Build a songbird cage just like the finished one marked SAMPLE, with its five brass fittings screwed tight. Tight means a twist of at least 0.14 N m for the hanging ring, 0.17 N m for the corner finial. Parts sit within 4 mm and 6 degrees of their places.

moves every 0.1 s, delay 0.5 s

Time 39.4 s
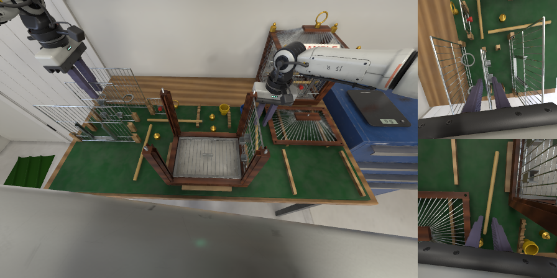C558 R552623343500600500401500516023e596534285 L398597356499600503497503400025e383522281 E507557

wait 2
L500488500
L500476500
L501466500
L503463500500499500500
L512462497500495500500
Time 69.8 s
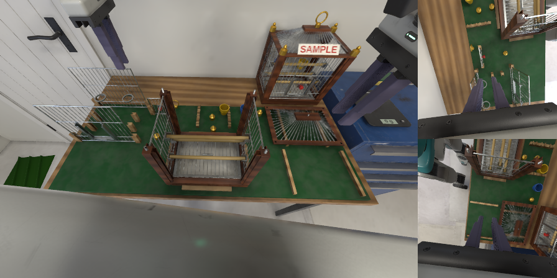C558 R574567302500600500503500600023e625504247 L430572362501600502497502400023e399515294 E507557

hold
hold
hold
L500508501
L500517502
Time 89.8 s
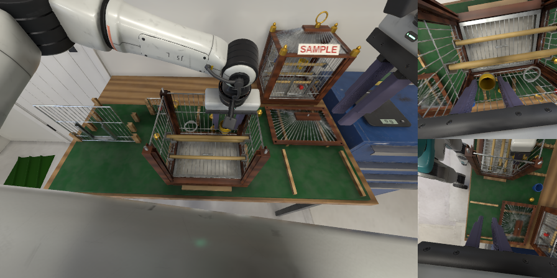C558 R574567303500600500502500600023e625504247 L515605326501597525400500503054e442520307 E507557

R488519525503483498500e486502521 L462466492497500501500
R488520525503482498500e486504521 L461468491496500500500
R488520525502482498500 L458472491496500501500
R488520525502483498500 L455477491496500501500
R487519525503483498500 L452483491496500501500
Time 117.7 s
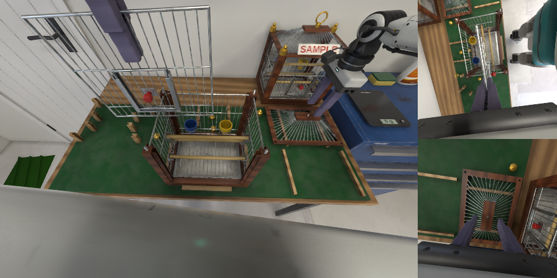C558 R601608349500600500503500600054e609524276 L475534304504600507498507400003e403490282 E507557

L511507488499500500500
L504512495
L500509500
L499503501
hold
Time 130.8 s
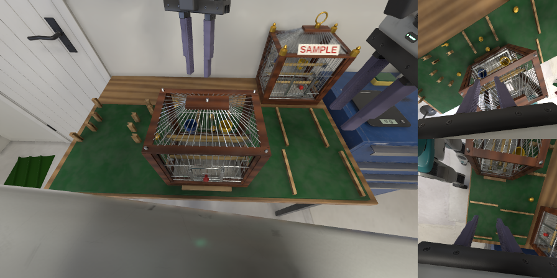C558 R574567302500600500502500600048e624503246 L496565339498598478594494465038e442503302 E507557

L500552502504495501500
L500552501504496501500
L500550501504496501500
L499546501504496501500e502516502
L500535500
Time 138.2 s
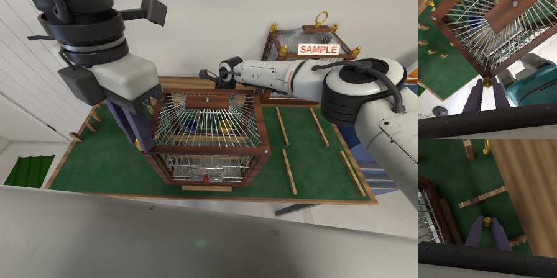C558 R504634360480597513552499585024e559543294 L466569286494599490585500448024e397493280 E507557

R511447502499501503500
R511447499499501503500
R512448494499501503500
R512449488499501502500
R512453478499502501500
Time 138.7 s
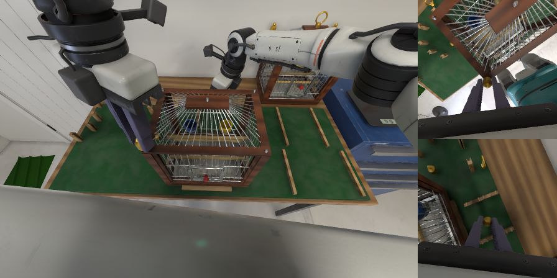C558 R507613361477596512553502585024e566529294 L466569286494599490585500448024e397493280 E507557

R512458470499503500500
R511464463499504499500
R511470457499504498500e526469475
R510475452499504497500e524470473
R509478450499504497500e522474472
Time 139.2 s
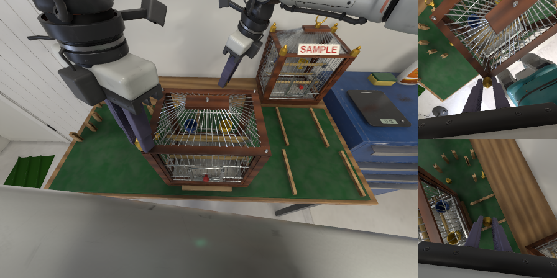C558 R514584359472595512555506583024e577515290 L466569286494599490586500448024e397493280 E507557

R509480450499504497500
R509481450499504497500
R509481450499504497500
R510483449499505497500
R511492449499505498500e517487470
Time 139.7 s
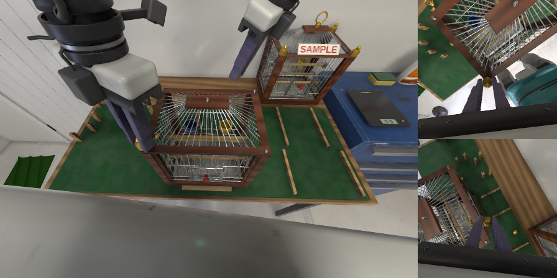C558 R520566338475596514561504579024e592498277 L466569286494599490586500448024e397493280 E507557

R512503448499504499500e518492471
R512514451499504499500e518498475
R510521457499504499500e516502481
R508523469e511504489
R505521481499501500500e507504495
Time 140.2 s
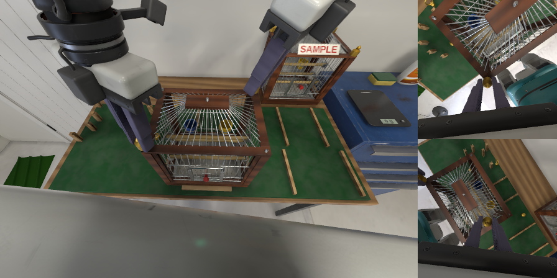C558 R525555311481597517567500574024e602487261 L466569286494599490586500448024e397493280 E507557

R502520491e503504501
R500518497e500503505
R500510500
R500503500
hold
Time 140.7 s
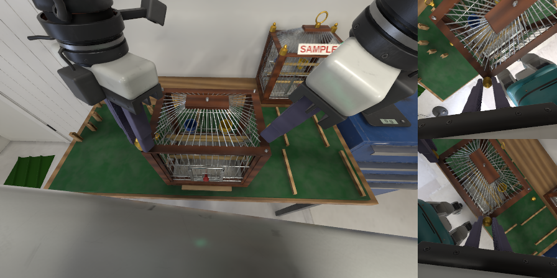C558 R531562287484597518572499569024e611486249 L466569286494599490586500448024e397493280 E507557

R500500500
hold
R500502500 L500503500500501500500
R500504501 L501505501
R500504501 L500507501
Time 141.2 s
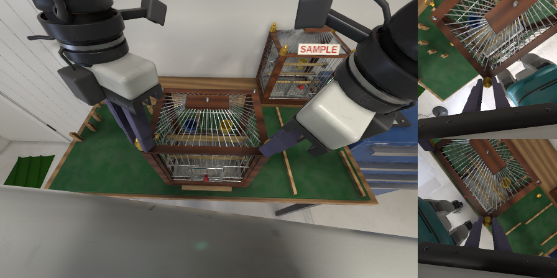C558 R531569285484597517573500569024e612487250 L466569286494599490585500448024e397493280 E507557

R500504500 L500506500
R500505500 L500503500
R500504500 L500502500
R500502500
hold
hold
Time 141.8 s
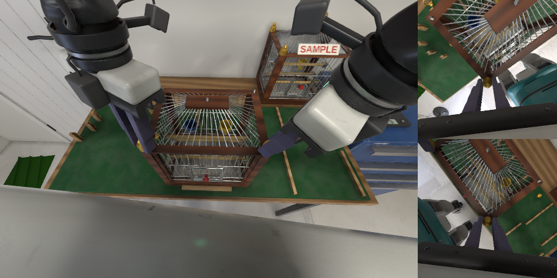C558 R531571285484597517572500569024e612488251 L467571287494599490585500447024e398494281 E507557

L500500500
hold
hold
hold
R500501500500500500510 L500500500500500500510
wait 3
R500500500499500499500 L500500500501500499500
R500500500496500497500 L500500500504500497500
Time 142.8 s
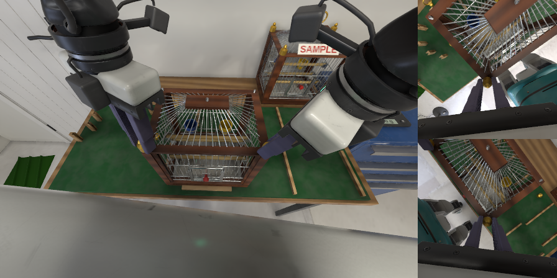C558 R531572285484597517572500569024e612488251 L467571287494599490585500447024e397494281 E507557

R500499500493500494500 L500500500507500496500
R500499500491500491500 L500500500507500496500
R500499500491500491500 L500499500506491497500
R499499500492500493500 L500499500503470499500
R500499499495492495500 L500500500500452500500e502488491
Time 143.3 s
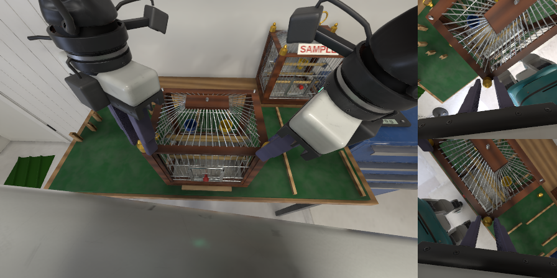C558 R531572285485598516572500569034e611488252 L466572287495599491585500447034e397494281 E507557

R500500500498470497500 L501500500500446500500
R500500500500452499500e505513510 L500500500500445500500
R500500500500446501500 L500500500500445500500
R500500500500445500500e507515509 L500500500500444500500
R501501500500445500500 L500500500500444500500e502493494
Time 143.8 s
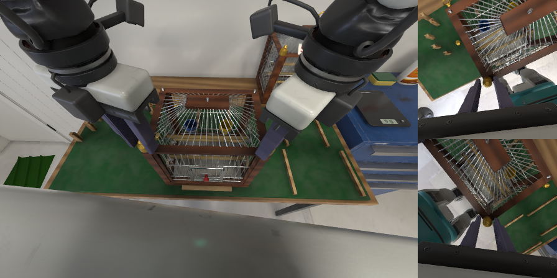C558 R531571285499600501572500570034e602485260 L467571286500600500597500475034e393493277 E507557

R500500500500445500500 L500500500500450500482
R500500500500445500500e504515508 L500500500500464500500
R500500500500445500500 L500500500500479500500
R500500500500445500500e502513508 L500500499500491500500
R500500500500445500500 L500500500
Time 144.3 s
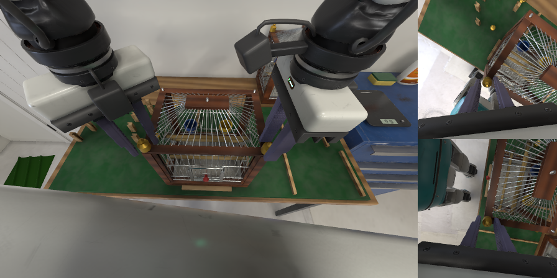C558 R531571285500600500489500599034e603492265 L467571287500600500570500571034e395486271 E507557

R500501500500445500500
R500501500500445500500e500514507 L500500500500500500500
R500500500500445500500
R500499500500445500500e499512506
R500500500500445499500
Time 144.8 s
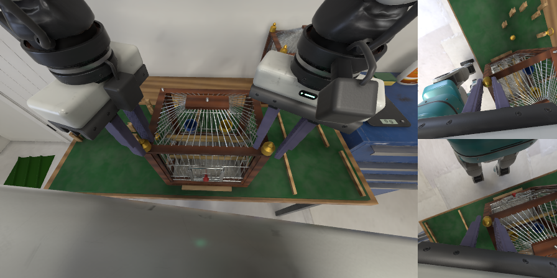C558 R531572285500600500409500541034e605500270 L467572286500600500530500596024e397483269 E507557

R500500500500453499482e499508505
R500500500500472500500
R500500500500490500500
R500501500500498500500
hold
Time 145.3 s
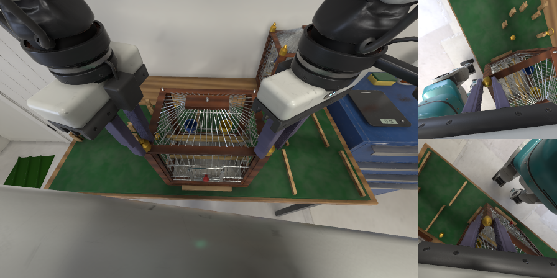C558 R531571285500600500418500442034e606508273 L467571286500600500530500596024e396483269 E507557

hold
hold
hold
R500501500500522500500 L500500500500522500500
R500501500500543500500 L500500500500543500500
R500501500500551500500e500487494 L500500500500551500500
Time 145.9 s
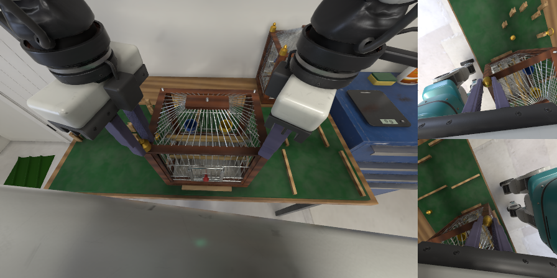C558 R531571285500600500444500417024e606511275 L467571287500600500530500596024e396483269 E507557

R500501500500552500500 L500500500500551500500
R500501500500552500500 L500500500500552500500e496512508
R500501500500552500500e498486493 L500500500500552500500
R499501500500552500500 L500500500500552500500
R499501500500552500500 L500500500500551500500
R499501500500552500500e497486493 L501500500500551500500e498510508
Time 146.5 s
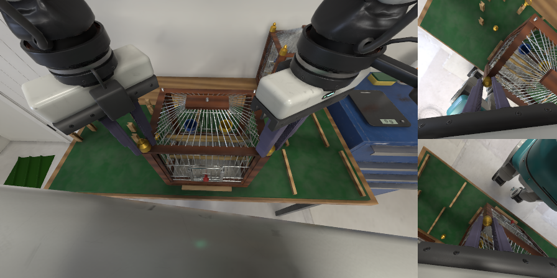C558 R531572285500600500407500464024e606507273 L467572286500600500579500561024e395488273 E507557

R499501500500552500500 L501500500500552500500
R499501500500551500500 L501500500500552500500
R499501500500551500500e495485492 L501500500500552500500e500510507
R499501500500552500500 L501500500500552500500
R499501500500552500500 L501500500500551500500
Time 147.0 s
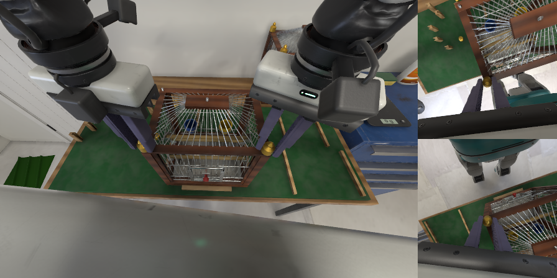C558 R532571285500600500418500557024e605500270 L466571286500600500595500469024e392495277 E507557

R499501500500552500500e494484491 L501500500500551500500e500508505
R499501500500552500500 L501500500500552500500
R499501501501551500500 L501500500500552500500
R499501501501551500500e491483489 L501500500500552500500e500509505
R499501501501552500500 L501501500500552500500
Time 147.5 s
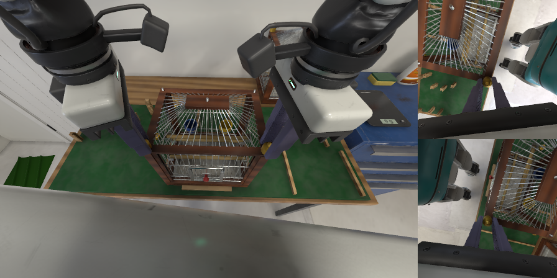C558 R532572285501600500502500600024e603493266 L466572287500600500527500404024e392501281 E507557

R499501501501552500500 L501501500500552500500
R499501501500552500500e488482488 L501501500500552500500e501508505
R499501501500552500500 L501501500500552500500
R499501501501551500500 L501501500500552500500
R499501501501551500500e493492494 L500501500499552501500e502508505
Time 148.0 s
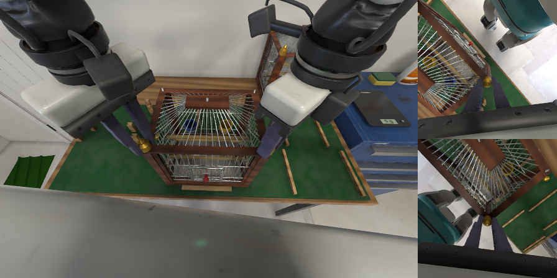C558 R532572285500600500584500555024e600484261 L466571287500600501436500423024e391506284 E507557

R500501501500552500500e498499500 L500501500500552501500
R500501501500552500500e501502502 L500501500500552501500
R500501501500552500500e500501501 L500501500500551500500
R500501501500548500510e497498499 L500501500500548501510
R500501501500531499500 L500501500500532501500
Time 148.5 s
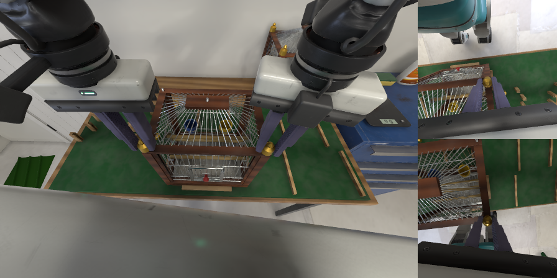C558 R532572285500600500592500461024e594475254 L467572287500600501401500510024e392512287 E507557

R500501501500513500500 L500501500500514500500
R500501500500504500500
R500501500500497500500 L500500500500497500500
R500500500500477500500 L500499500500477500500
R500500500500456500500 L500499500500457500500
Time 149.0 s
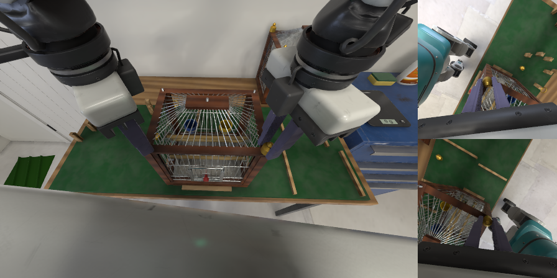C557 R531572285500600500525500403024e593475253 L467572287500600500448500585024e392516289 E507557

R500500500500447500500 L500500500500447500500e499489495
R500500500500446500500 L500500500500446500500
R500500500500446500500 L500500500500446500500
R500500500500445500500 L500500500500446500500e499490495
R500500500500445500500 L501500500500446499500
